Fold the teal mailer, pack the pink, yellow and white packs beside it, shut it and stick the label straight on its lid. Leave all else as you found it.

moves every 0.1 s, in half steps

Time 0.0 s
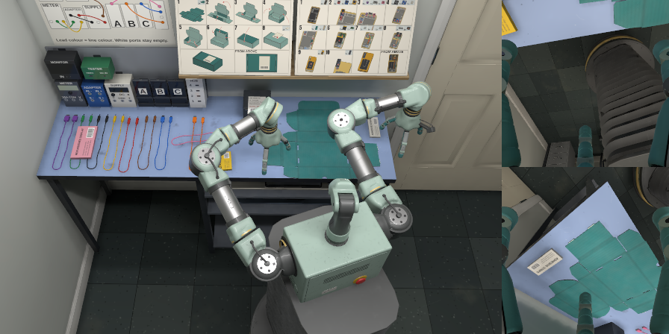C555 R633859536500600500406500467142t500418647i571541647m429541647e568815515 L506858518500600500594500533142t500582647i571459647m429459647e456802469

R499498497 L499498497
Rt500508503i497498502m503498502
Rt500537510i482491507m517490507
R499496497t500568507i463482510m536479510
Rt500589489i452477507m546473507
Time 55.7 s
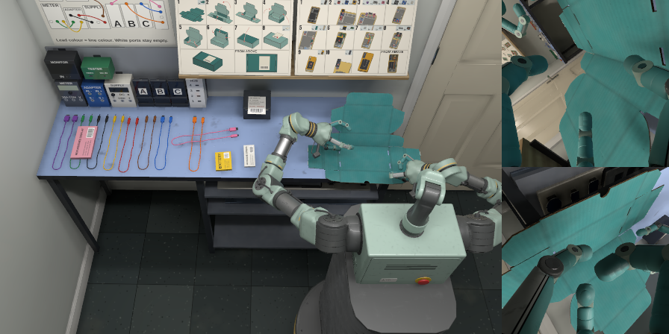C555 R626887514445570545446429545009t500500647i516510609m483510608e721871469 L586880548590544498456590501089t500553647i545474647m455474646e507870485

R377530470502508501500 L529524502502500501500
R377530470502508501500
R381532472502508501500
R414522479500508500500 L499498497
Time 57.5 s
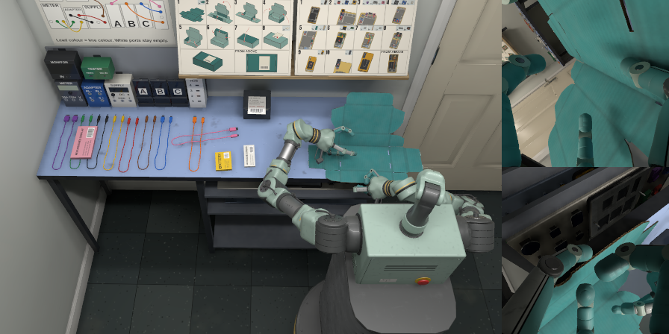C555 R598905510448570549449428548009t500500647i516510609m483510608e692891474 L589890548590544498456590502089t500547646i547473647m452472646e511874485

R503520524 Lt500507500
R504504531 Lt500512501
R503496533 Lt500515501
R501486523 Lt500517501
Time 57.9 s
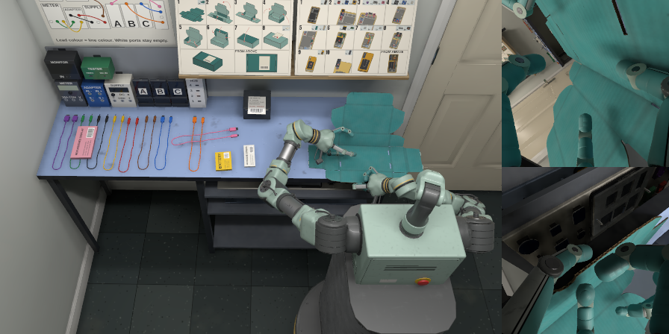C555 R598906514448570549449428548009t500500647i516510609m483510608e693891474 L589891548590544498456590502087t500544646i547473647m452472646e511874485

R501476514 Lt500519501
R501468512 Lt500521500
R500466516500498500500 Lt500523500
R502460522500486500500 Lt500524500
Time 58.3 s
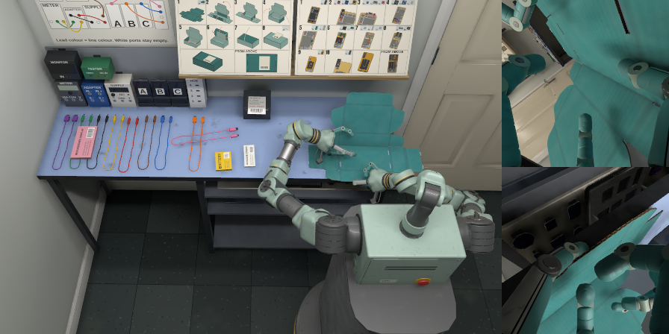C555 R598902517447570548449429548013t500494650i516510609m483510608e693888477 L589890548590544498456590502088t500547646i547473647m452472646e511874485

R505450528502476501500 Lt500526499
R508446540502472501500 Lt500526498
R508448557504474500500t500510495 Lt500527498
R507458572504478500500t500513494 L502518496t500529498
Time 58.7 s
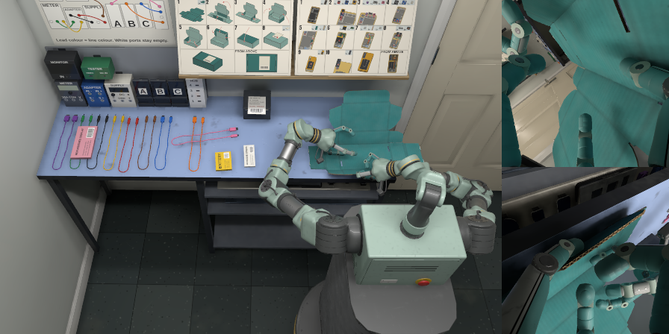C555 R599894523440570538441429539016t500490651i516510609m483510608e697879483 L590890549590544499456590503090t500549646i547473647m452472646e511874485

R502472569503478499500t500513494 Lt500530497
R501486571502480501500t500513493 Lt500530497
R502498569502482501500t500513493 Lt500531496
R503506563504484502500t500513493 Lt500531496
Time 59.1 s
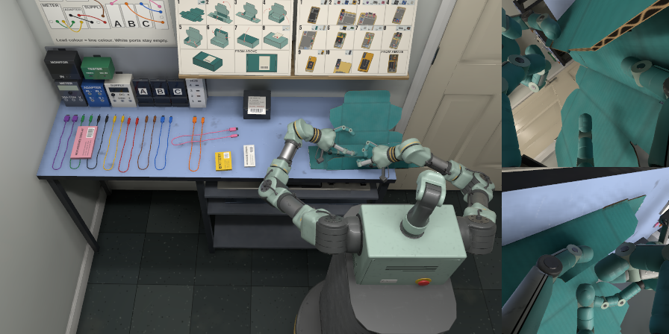C555 R599892534435570531437428531012t500504644i516510609m483510608e698872487 L590889549590544499456590503091t500550647i547473647m452472646e511874485

R504514548502488501500t500509495 Lt500532495
R503512529503492499500
Rt500503499 Lt500532495
Rt500498501 Lt500532495
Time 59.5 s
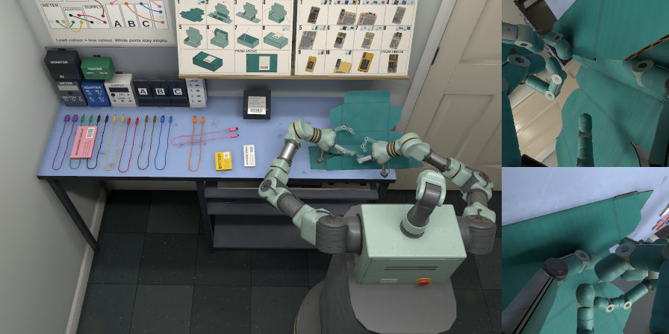C555 R599894538434569528436428527017t500512639i516510609m483510608e697872488 L590889549590544499456590503091t500551646i547473647m452472646e511874485

R499498497500502500500t500496503 Lt500532495
R498486474500510500500t500494504
R502470446500518500500t500493505 Lt500532495
R521458423501518503500t500492506e535500480
